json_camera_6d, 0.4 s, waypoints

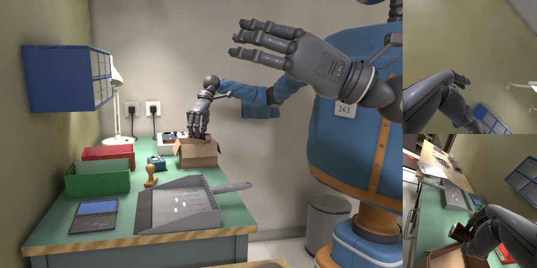R -8 -4 1081, -4 99 16, -54 11 -83, 30, tips 17 23 124, 25 68 125, 6 70 125, -14 43 56. L 108 -146 473, -62 -29 73, 70 23 68, 96, tips 17 13 122, 29 -106 124, 6 -107 125, -18 -107 121. Camera 394, 0 -97 -23
{"right": {"position": [-0.008, -0.004, 1.081], "rotation": [0.841, 0.120, -0.528, -0.540, 0.112, -0.834], "gripper": 0.030, "thumb": [0.017, 0.023, 0.124], "index": [0.025, 0.068, 0.125], "middle": [0.006, 0.070, 0.125], "ring": [-0.014, 0.043, 0.056]}, "left": {"position": [0.108, -0.146, 0.473], "rotation": [0.364, -0.930, -0.061, 0.698, 0.229, 0.678], "gripper": 0.096, "thumb": [0.017, 0.013, 0.122], "index": [0.029, -0.106, 0.124], "middle": [0.006, -0.107, 0.125], "ring": [-0.018, -0.107, 0.121]}}

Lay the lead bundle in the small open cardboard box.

{"right": {"position": [-0.013, -0.009, 1.114], "rotation": [0.529, 0.197, -0.825, -0.846, 0.041, -0.532], "gripper": 0.015, "thumb": [0.019, 0.043, 0.119], "index": [0.025, 0.059, 0.123], "middle": [0.006, 0.060, 0.122], "ring": [-0.013, 0.043, 0.056]}, "left": {"position": [0.108, -0.146, 0.473], "rotation": [0.365, -0.929, -0.061, 0.698, 0.229, 0.678], "gripper": 0.096, "thumb": [0.017, 0.013, 0.122], "index": [0.029, -0.106, 0.124], "middle": [0.006, -0.107, 0.125], "ring": [-0.018, -0.107, 0.121]}}
